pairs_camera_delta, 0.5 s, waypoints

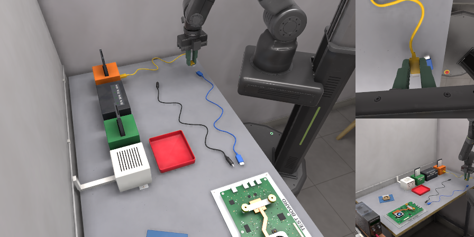R 57 -237 1101, 0 70 72, 91 -30 29, 16. Base. Camera 684, -1 -70 -72

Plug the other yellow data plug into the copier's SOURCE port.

position x=-26 y=+65 z=-87 rotation rx=+0.2 ry=+24.5 rz=+25.0 grip=-16 | base forward=+0 left=+0 turn_left=+0.0
